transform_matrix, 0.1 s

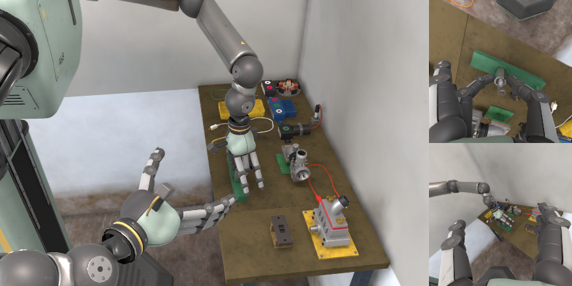R 384 -281 1081, 54 83 -14, 76 -55 -35, 126, tips 0 -75 145, 23 74 147, 0 74 147, -23 74 147. L 499 73 771, 0 -3 -100, -42 91 -3, 17, tips 0 18 144, 23 -89 140, 0 -17 146, -23 -89 140. Camera 419 -775 1575, 1 77 -64, 100 -2 -1
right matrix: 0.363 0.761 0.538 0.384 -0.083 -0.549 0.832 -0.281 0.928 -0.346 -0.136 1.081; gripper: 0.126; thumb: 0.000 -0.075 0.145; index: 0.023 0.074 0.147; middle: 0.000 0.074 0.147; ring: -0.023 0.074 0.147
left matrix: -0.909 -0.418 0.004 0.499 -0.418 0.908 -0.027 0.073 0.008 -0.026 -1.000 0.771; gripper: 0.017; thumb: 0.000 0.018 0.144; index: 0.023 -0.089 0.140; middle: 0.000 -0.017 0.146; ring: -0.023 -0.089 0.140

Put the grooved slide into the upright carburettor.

right matrix: 0.362 0.761 0.538 0.384 -0.082 -0.549 0.832 -0.281 0.929 -0.345 -0.137 1.081
left matrix: -0.918 -0.398 0.002 0.499 -0.398 0.917 -0.027 0.073 0.008 -0.025 -1.000 0.787; gripper: 0.002; thumb: 0.000 0.011 0.142; index: 0.023 -0.085 0.142; middle: 0.000 -0.006 0.142; ring: -0.023 -0.086 0.142
